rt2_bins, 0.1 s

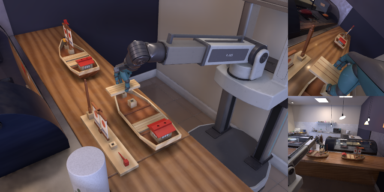R 697 -169 167, 0 0 -100, -6 -100 0, 51, tips 15 13 122, 24 79 123, 6 78 123, -8 29 64, -17 31 56. Base. Camera 1161 624 787, -47 -65 -60, -81 59 0

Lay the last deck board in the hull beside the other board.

0 123 144 120 128 128 128 156 128 128 128 128 128 128 128 128 128 128 128 128 128 128 128 128 128 128
